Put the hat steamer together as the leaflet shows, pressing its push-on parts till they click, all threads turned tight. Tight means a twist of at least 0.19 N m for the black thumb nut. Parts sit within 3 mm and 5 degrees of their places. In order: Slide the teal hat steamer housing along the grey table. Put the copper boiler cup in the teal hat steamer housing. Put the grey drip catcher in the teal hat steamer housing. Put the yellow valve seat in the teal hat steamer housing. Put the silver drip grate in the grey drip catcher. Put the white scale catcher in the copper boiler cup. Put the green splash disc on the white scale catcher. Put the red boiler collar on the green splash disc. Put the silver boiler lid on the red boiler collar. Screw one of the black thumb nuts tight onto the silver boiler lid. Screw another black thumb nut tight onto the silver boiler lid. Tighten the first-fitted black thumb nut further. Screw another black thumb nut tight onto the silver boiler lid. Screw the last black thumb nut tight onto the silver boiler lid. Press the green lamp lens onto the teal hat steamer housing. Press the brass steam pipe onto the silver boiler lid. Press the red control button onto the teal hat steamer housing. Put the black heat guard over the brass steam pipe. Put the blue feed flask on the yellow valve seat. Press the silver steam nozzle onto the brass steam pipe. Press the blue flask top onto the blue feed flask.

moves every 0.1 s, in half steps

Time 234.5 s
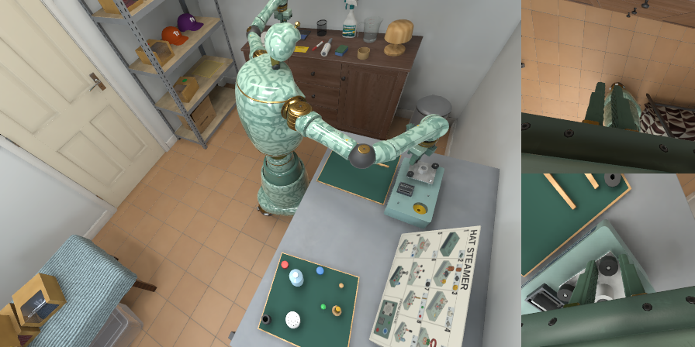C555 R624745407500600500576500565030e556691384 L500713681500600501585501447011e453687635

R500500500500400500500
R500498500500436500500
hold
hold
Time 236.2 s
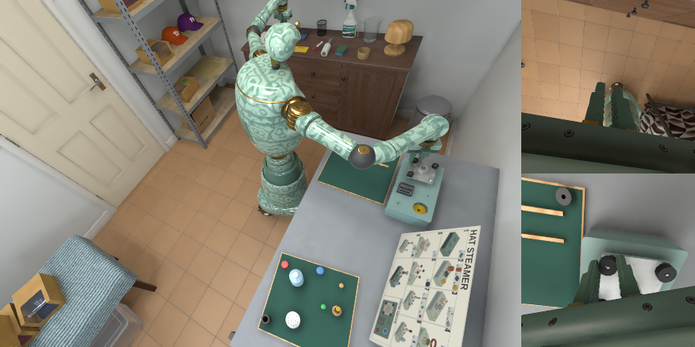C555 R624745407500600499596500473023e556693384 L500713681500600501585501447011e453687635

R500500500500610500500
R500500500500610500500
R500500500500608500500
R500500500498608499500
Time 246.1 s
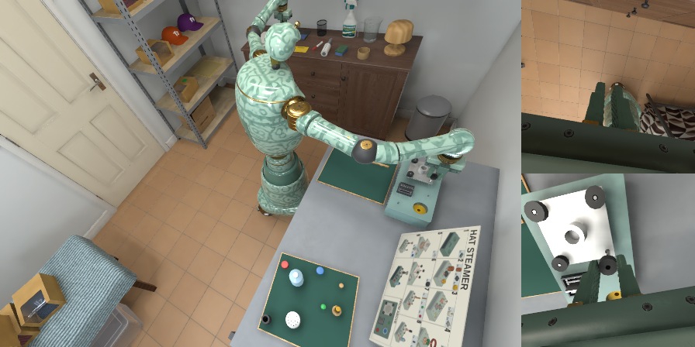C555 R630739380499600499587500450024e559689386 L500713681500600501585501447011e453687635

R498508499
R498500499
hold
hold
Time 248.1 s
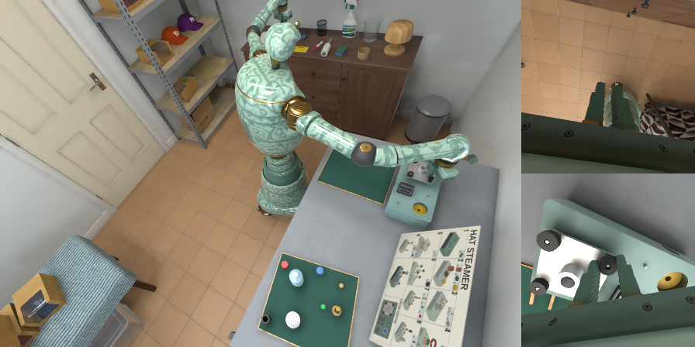C555 R631744380500600500500500400024e559692387 L500713681500600501585501447011e453687635

R498502499502610501500
R498502499502610501500
R498502499501610503500
R498502499501610503500
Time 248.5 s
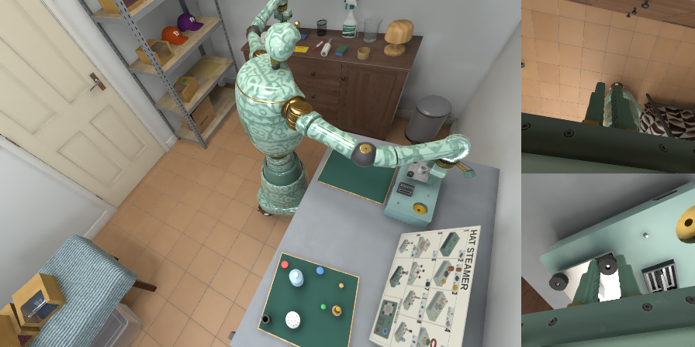C555 R631744380500600501427500432024e559693387 L500713681500600501585501447011e453687635

R498502499500610500500
R498502499499608502500
R498502499501608503500
R498502499500610500500
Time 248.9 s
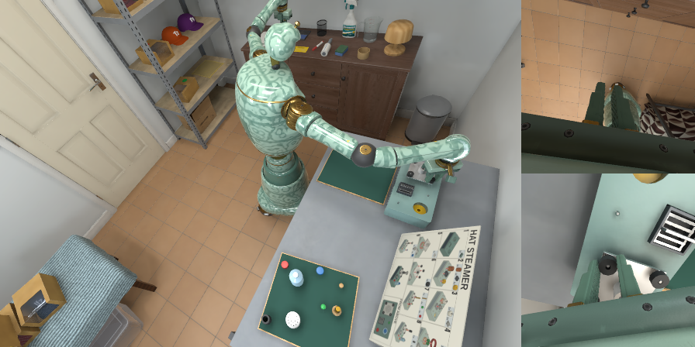C555 R631744380500600500400500508024e559694387 L500713681500600501585501447011e453687635

R498502499499610502500
R498502499501610503500
R498502499502610501500
R498502499500608500500
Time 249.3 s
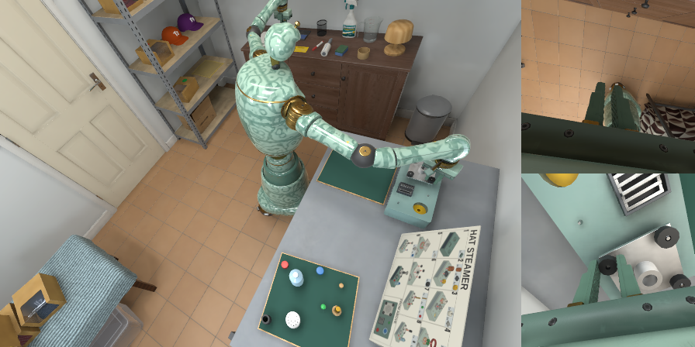C555 R631744380501600500438500579024e559696387 L500713681500600501585501447011e453687635

R498502499501608503500
R498502499501608503500
R498502499500608500500
R498502499500602500500
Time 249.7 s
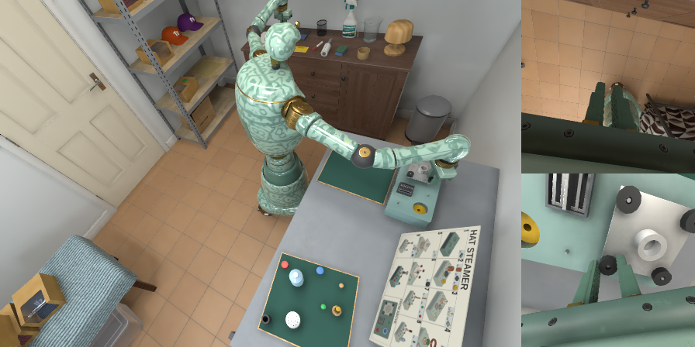C555 R631744380500600500515500599024e559697388 L500713681500600501585501447011e453687635

R498502499502564501500
R498502499502522501500
hold
hold
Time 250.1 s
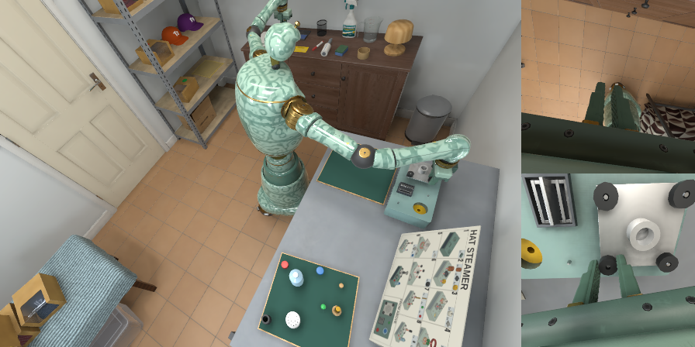C555 R631744380500600500534500594024e559698388 L500713681500600501585501447011e453687635

R498502499500498500510
R498502499500498500507
hold
R498498499502500501500
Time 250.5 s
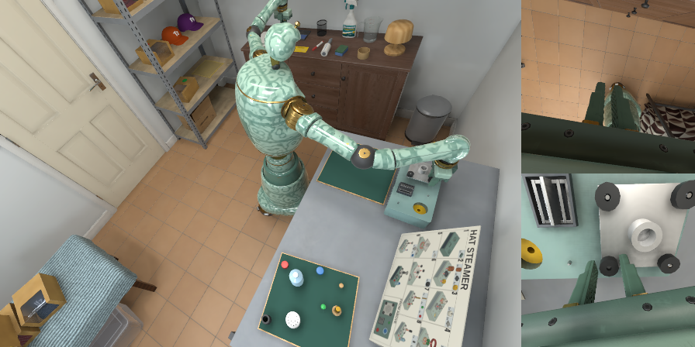C555 R631745380500600500533500594031e559698388 L500713681500600501585501447011e453687635

R500498500500476500500
R500500500500432500500
R500500500500400500500
R498498499500392500500
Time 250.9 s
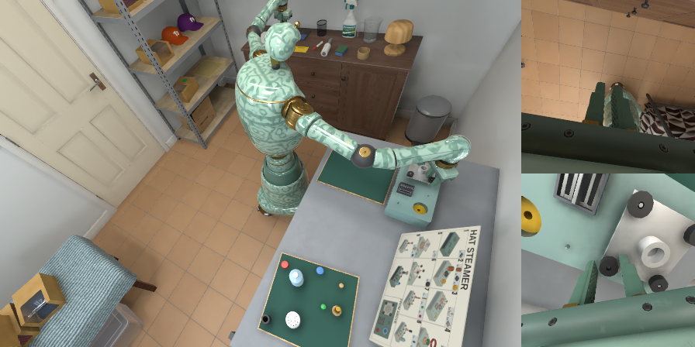C555 R631745380500600500479500598031e559697388 L500713681500600501585501447011e453687635

R497498501500390500500
R500500500501390498500
R500500500501392498500
R500498500500392500500
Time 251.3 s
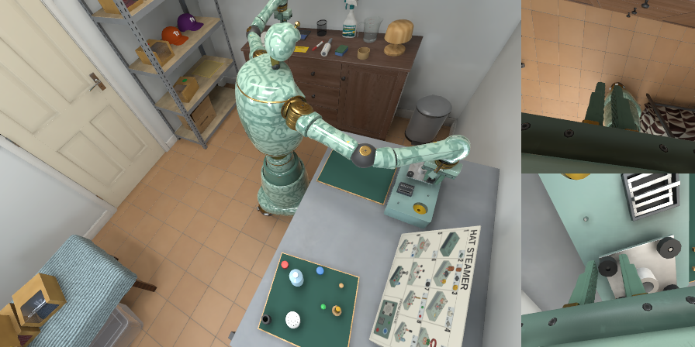C555 R631745380500600501414500551031e559695387 L500713681500600501585501447011e453687635

R500498500498392499500
R500498500499392497500
R498500499500392500500
R498500499500390500500
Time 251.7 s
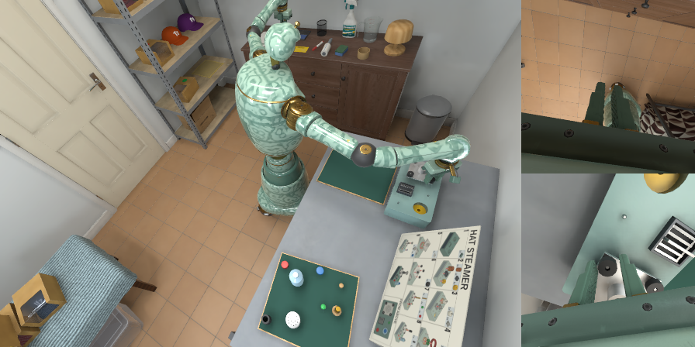C555 R631745380500600500404500471031e559694387 L500713681500600501585501447011e453687635

R500500500500390500500
R500498500500392500500
R500498500501392498500
R500500500501392498500
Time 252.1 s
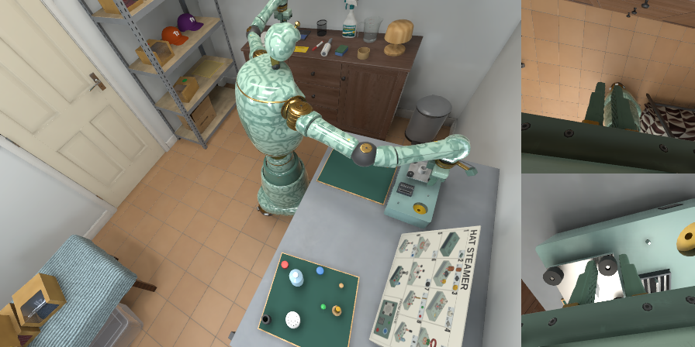C555 R631745380500600500456500410031e559693387 L500713681500600501585501447011e453687635

R498500499500392500500
R498498499500390500500
R500498500501390498500
R500500500501392498500
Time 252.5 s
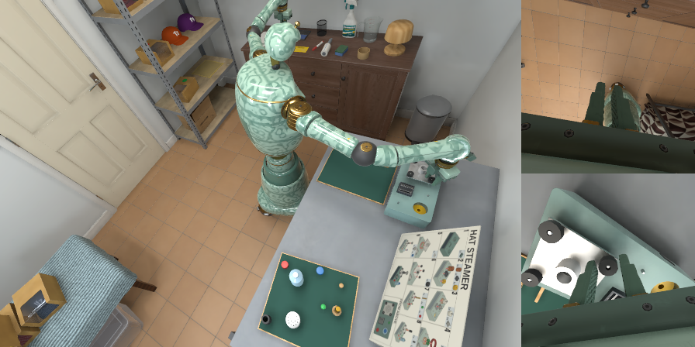C555 R631745380500600500537500407031e559692387 L500713681500600501585501447011e453687635

R498500499500392500500
R498498499500392500500
R500498500500390500500
R500498500500390500500
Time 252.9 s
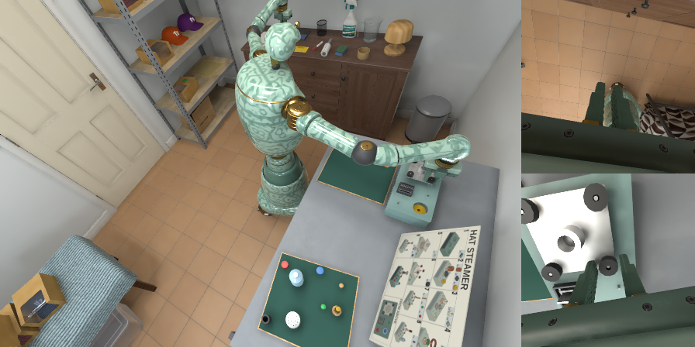C555 R631745380500600500593500464031e559690387 L500713681500600501585501447011e453687635

R500500500501392498500
R499500497501390498500
R498498499500390500500
R498498499500392500500
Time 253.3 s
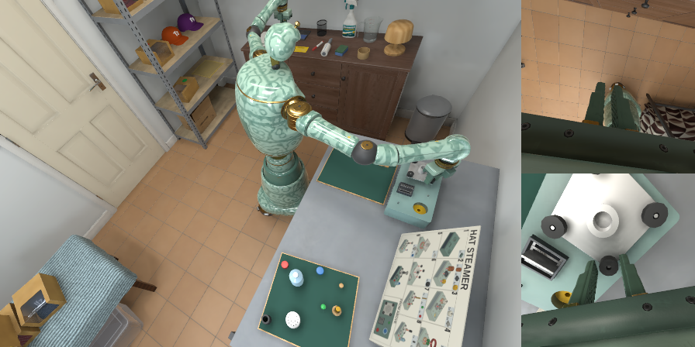C555 R630745380500600500590500544031e559690386 L500713681500600501585501447011e453687635

R500500500500416500500
R500500500500460500500
R500500500500490500500
hold
